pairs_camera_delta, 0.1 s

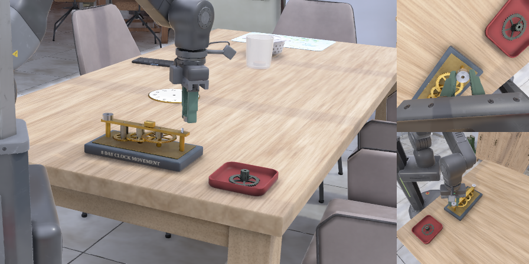R -20 -38 1490, -4 95 31, 33 30 -89, 25. Base. Camera 1301, 4 -95 -31

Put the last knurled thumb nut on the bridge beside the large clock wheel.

position x=-14 y=+10 z=+1 rotation rx=+0.7 ry=-16.1 rz=-5.3 grip=-6 | base forward=+0 left=+0 turn_left=+0.0
